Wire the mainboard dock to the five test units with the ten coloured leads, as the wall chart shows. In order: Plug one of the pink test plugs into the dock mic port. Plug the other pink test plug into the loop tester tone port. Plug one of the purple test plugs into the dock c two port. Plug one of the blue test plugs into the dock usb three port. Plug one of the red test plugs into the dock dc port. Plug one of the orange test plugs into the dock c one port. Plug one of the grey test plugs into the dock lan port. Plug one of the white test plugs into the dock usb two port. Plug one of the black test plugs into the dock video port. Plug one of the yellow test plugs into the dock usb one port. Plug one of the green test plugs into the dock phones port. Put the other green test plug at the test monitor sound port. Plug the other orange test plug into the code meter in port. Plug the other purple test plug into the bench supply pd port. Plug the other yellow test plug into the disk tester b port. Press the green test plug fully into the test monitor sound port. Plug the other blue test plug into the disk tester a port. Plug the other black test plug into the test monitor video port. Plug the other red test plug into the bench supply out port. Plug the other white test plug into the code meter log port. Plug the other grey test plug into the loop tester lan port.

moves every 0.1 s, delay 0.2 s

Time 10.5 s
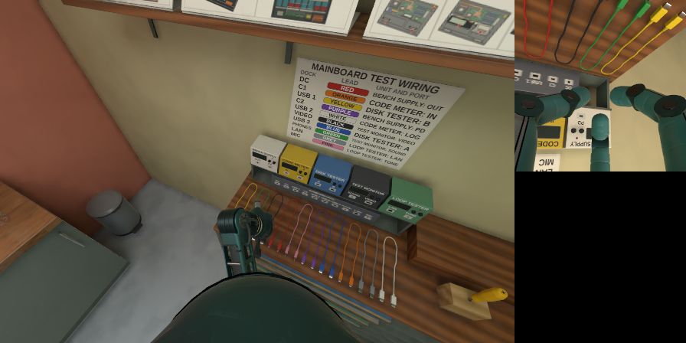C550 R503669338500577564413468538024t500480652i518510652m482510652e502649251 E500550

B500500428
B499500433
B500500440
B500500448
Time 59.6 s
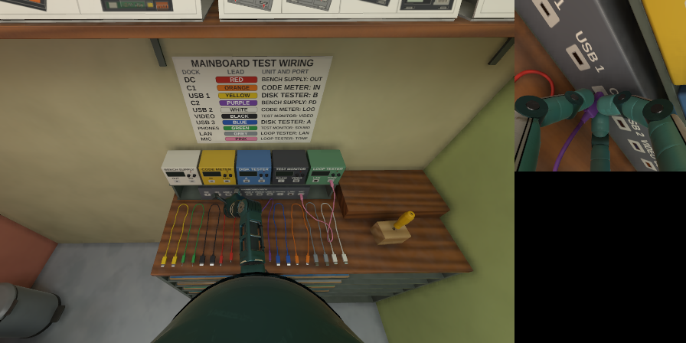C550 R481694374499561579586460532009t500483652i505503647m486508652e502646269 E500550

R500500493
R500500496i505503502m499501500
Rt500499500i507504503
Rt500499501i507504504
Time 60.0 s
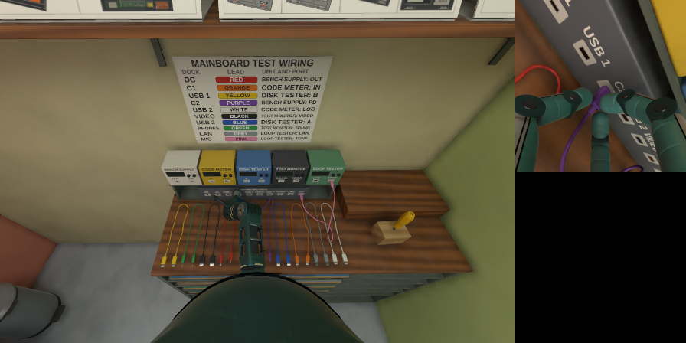C550 R481694372499561579586460532013t500482652i508505648m484509652e502646266 E500550

Ri505503503
Ri503502502
R500498498t500497500i505503501m497502500
R500490492
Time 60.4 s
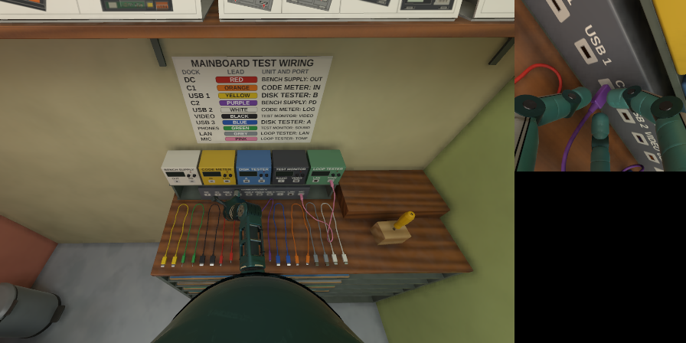C550 R481694371499561579586460532020t500481652i515509652m483510652e502647266 E500550

R500484487501497498500t500497500
R502486489503488493500
R504492494504478488500
R506496496504472485500
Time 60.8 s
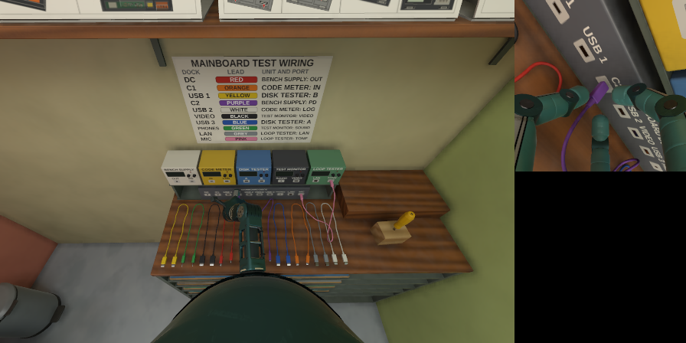C550 R481691369499561579585459533027t500478653i519511653m481511652e502647263 E500550

R507497497505469484500
R508498497505468485500
R509499496504468485500
R511499495504468485500
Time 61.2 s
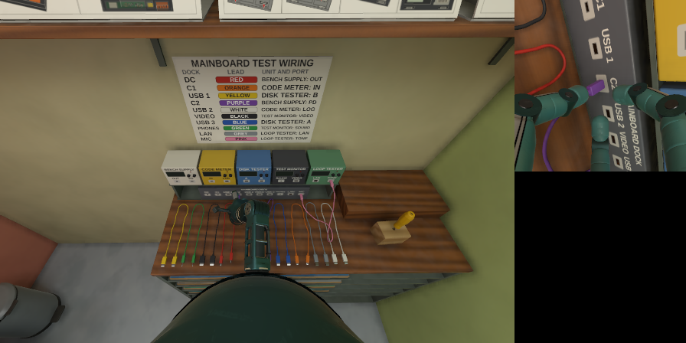C550 R483688367484558580564445553028t500477653i520511653m480511652e504647264 E500550

R513499494503468486500
R514499494503467487500
R515500492502467487500
R517499491501466488500
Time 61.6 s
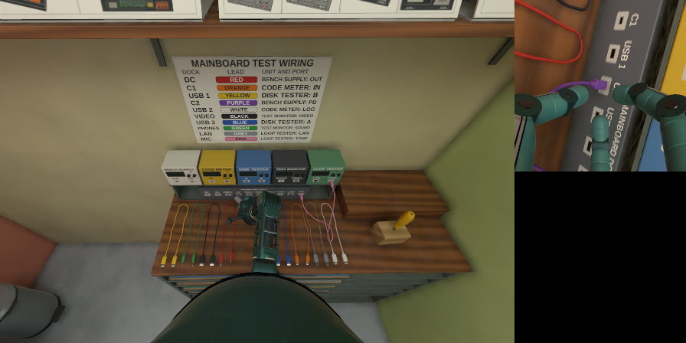C550 R487688364458559569517430570029t500477653i520511653m480511652e507645271 E500550

R519498491500466488500
R520498491500466488500
R521499489499466489500
R523499488498466490500
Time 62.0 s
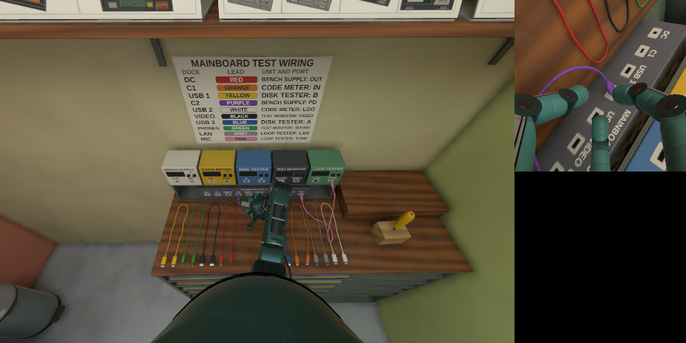C550 R493688360441566546472429565029t500477653i520511653m480511652e511641280 E500550

R525499486497466490500
R525500484495466489500
R525501481493467489500
R525502477490467490500
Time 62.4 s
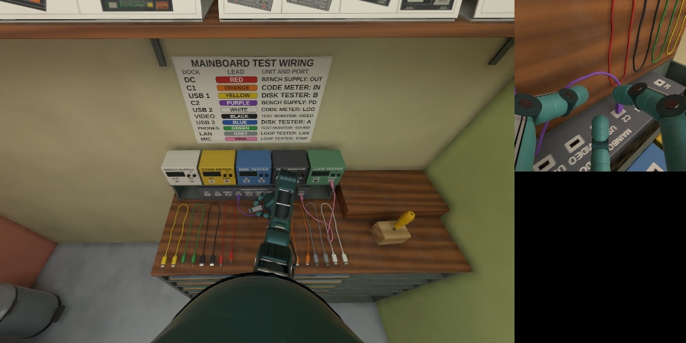C550 R503688354436576515436437544029t500477653i520511653m480511652e514635289 E500550

R526504474488468490500
R527504474487468490500
R527506473486468491500
R524507470485469491500
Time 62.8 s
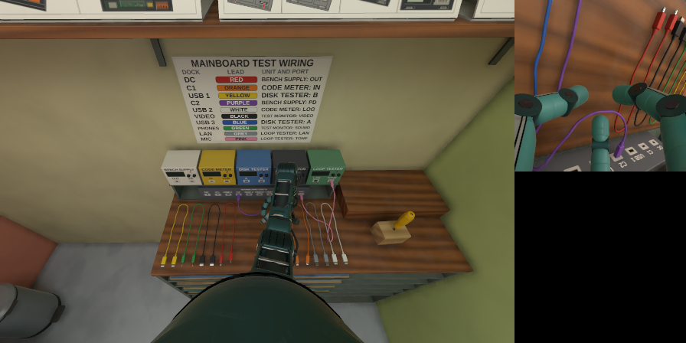C550 R514689344449583478414452515029t500477653i520511653m480511652e515631295 E500550

R519509466483470492500
R514511462482472494500
R510512461481476496500
R507511466484481497500
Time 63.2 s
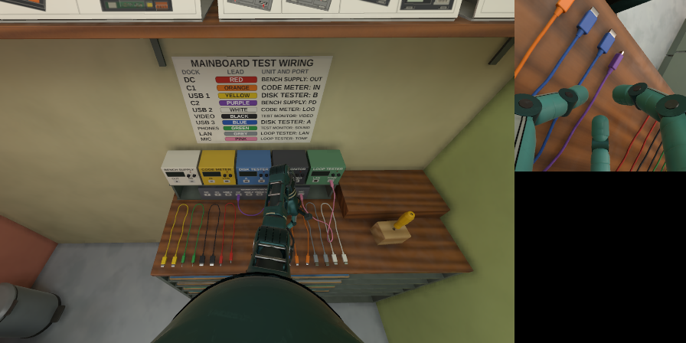C550 R525691331477579443409463484029t500477653i520511653m480511652e512630296 E500550

R504509476488487497500
R502505487493493498500
R500502496
hold
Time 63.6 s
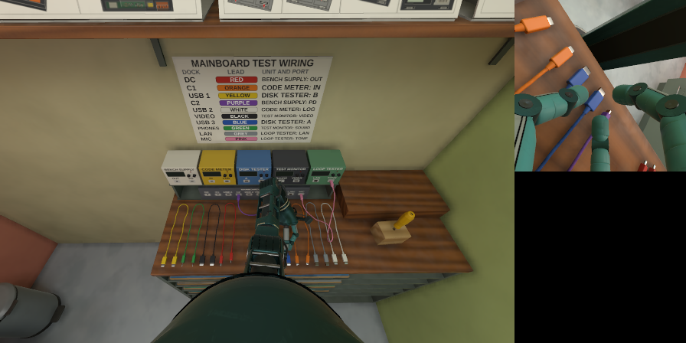C550 R529695317500565424413462468029t500477653i520511653m480511652e508634292 E500550

hold
hold
R499500499
R494501497
R489503493
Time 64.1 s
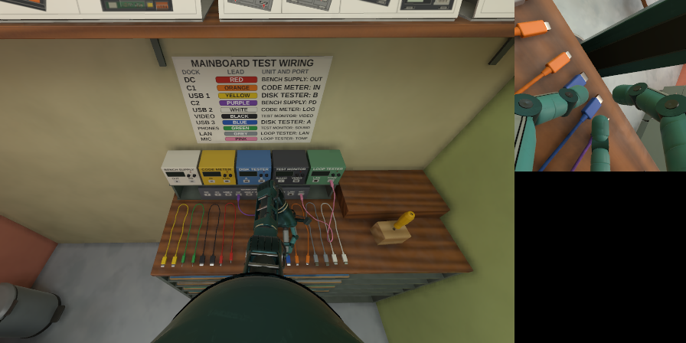C550 R529696316502563422414461467029t500477653i520511653m480511652e508634292 E500550

R487505492
R487506491
R488508493
R490510493
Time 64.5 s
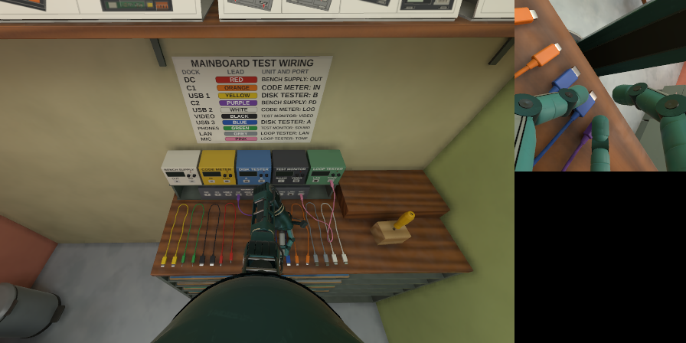C550 R525697314502563422414461467029t500477653i520511653m480511652e506636289 E500550

R494509496
R497506499
R497502500
R496500500
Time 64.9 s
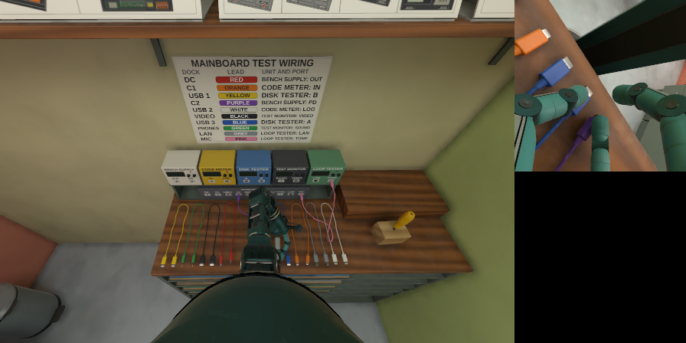C550 R521700311502563422414461467029t500477653i520511653m480511652e504637287 E500550

R495499500
R494499500m498501501
R493501500
R493502500
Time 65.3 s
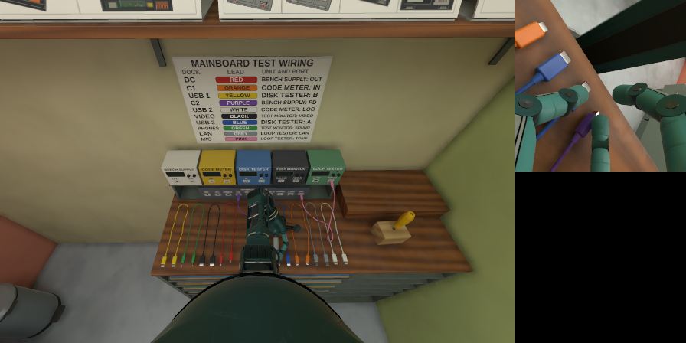C550 R520701311502563422414461467028t500477653i520511653m481511652e504637288 E500550

R494502500
R496502500
hold
R500500500
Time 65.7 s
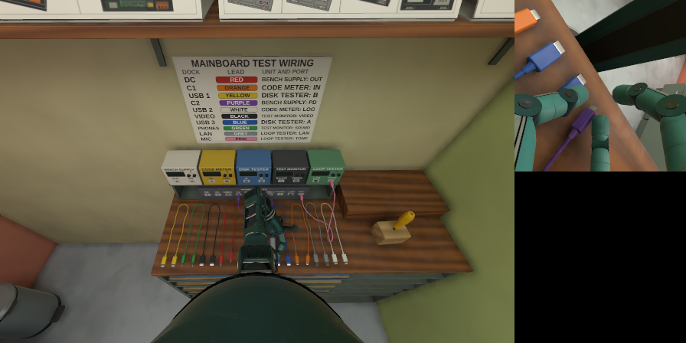C550 R517701311502563422414461467028t500477653i520511653m481511652e503637288 E500550

R501496500
R503493500
R502494500
R501497499
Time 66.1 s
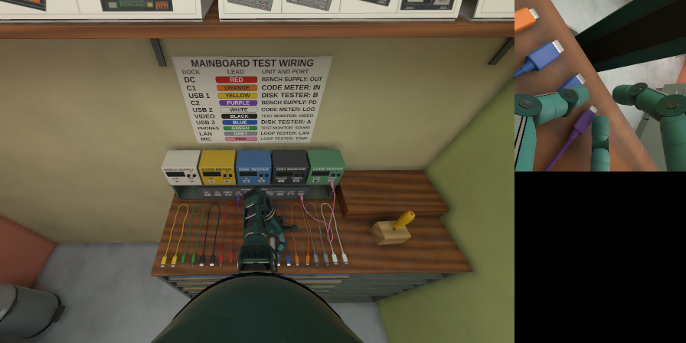C550 R517701311502563422414461467028t500478653i520511653m480512653e503637288 E500550

hold
hold
R505499503
R510499507
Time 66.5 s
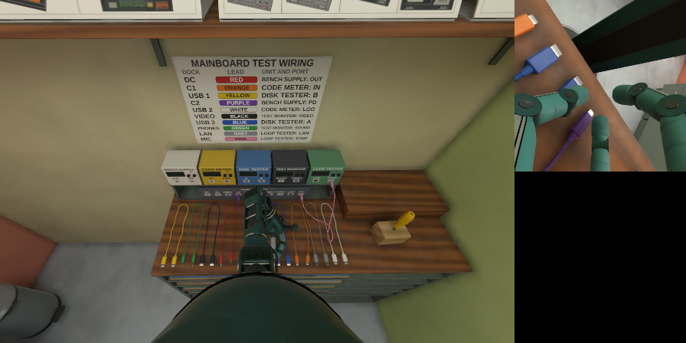C550 R517699311502563422414461467029t500478653i520511653m480512653e503637287 E500550

R512501509
R511505509
R509509507
R506512504501501501500
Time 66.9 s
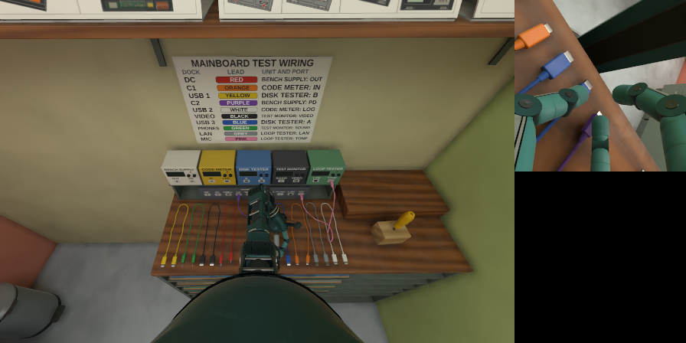C550 R521699314502563422414461467029t500478653i520511653m480512653e504636290 E500550

R503511497
R501507492
R501503492
R500501496
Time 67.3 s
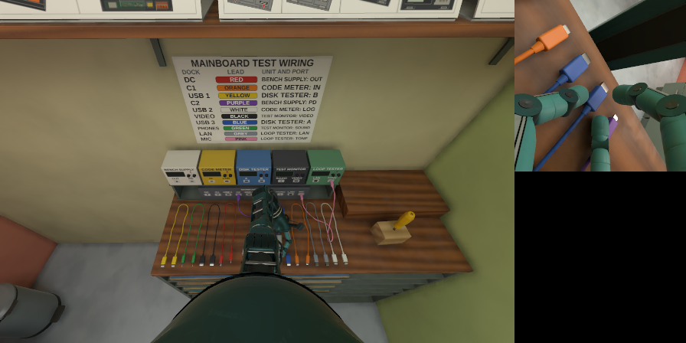C550 R523704314500563422414461468029t500478653i520511653m480512653e506633293 E500550

hold
Rt500498501m501500500
R500502499t500502501i497498500m503498500
R500504499t500504501i495497500m505497500
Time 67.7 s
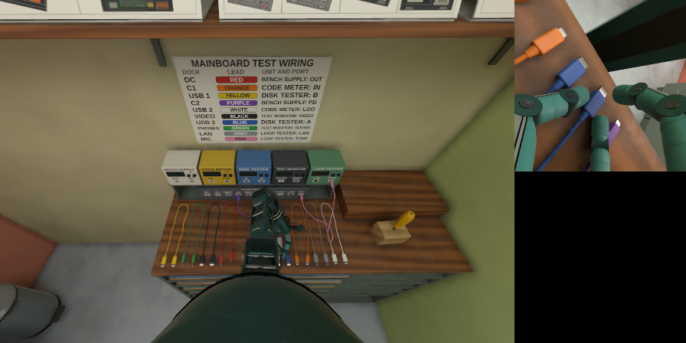C550 R523704313500563423414461468028t500479652i520511653m480512653e506635291 E500550

R499507498t500504500
R499507499t500504500i495497500m504497500
R499506499500500500500t500499500m501500500
Rt500502499i496497497m504498498
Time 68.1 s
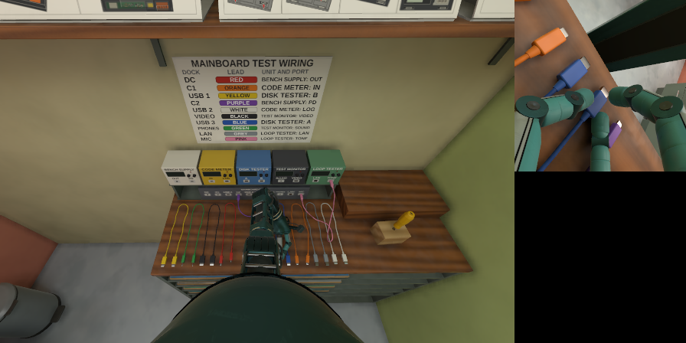C550 R524704313501563422414461468018t500484652i516509653m485509652e506634292 E500550

Rt500503499i496497497m505497498
Rm505497498
hold
hold
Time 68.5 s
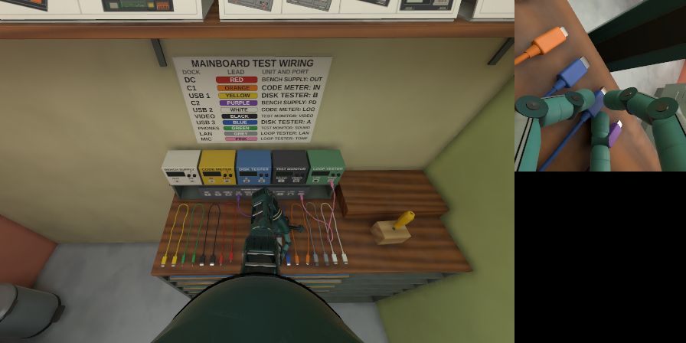C550 R523705313501563422414461468013t500484651i511506650m485508652e506634293 E500550

R500502509506502500500t500504498i498499499m506496497
R500498520512505501500t500507497i494496497m510494495
R500490534518511503500t500509496i492495495m512493493
R499482541519518506500t500507496i495497497m511494494
